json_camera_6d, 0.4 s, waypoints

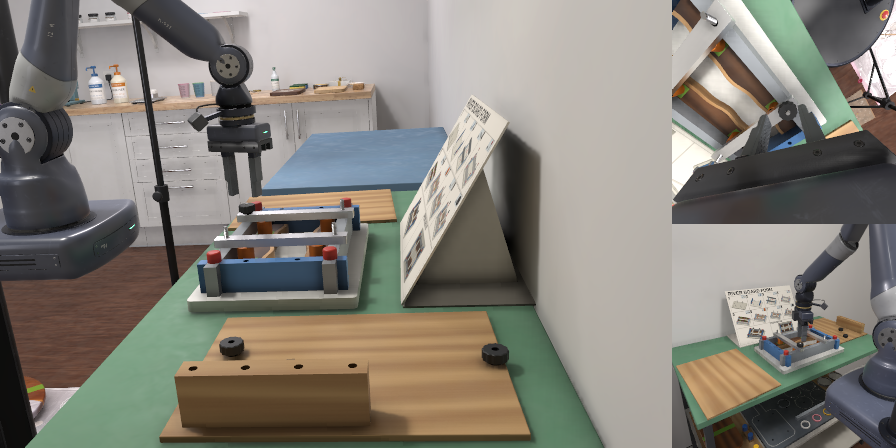R -169 -64 1131, 6 96 29, -89 -8 45, 41. Base. Camera 379, -7 -96 -28
{"arm": {"position": [-0.169, -0.064, 1.131], "rotation": [-0.447, 0.283, -0.849, -0.892, -0.075, 0.445], "gripper": 0.041}, "base": [0.000, 0.000, 0.000]}

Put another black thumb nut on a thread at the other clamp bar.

{"arm": {"position": [-0.161, -0.031, 1.026], "rotation": [0.022, 0.280, -0.960, -0.998, 0.069, -0.002], "gripper": 0.041}, "base": [0.000, 0.000, 0.000]}
